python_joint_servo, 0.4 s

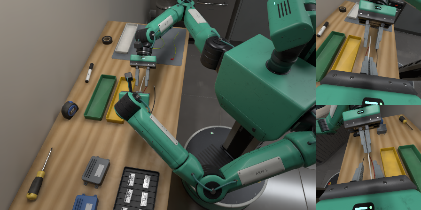R joints 99 114 -91 139 -60 48 -33, 384 -362 123, 54 62 -57, 75 -66 0, 30. L joints 70 -16 -57 73 -83 85 -48, 427 -318 126, -51 -58 -63, -75 66 -1, 2. Torso joints 507. Camera 704 202 830, -35 -49 -80, -81 58 0
right.servo_j([1.725, 1.993, -1.587, 2.419, -1.049, 0.834, -0.582])
right.gripper.move(0.030)
left.servo_j([1.215, -0.282, -1.000, 1.282, -1.453, 1.481, -0.841])
left.gripper.move(0.002)
torso.move(0.507)

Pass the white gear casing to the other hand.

right.servo_j([1.706, 1.982, -1.603, 2.429, -1.086, 0.794, -0.567])
left.gripper.move(0.000)
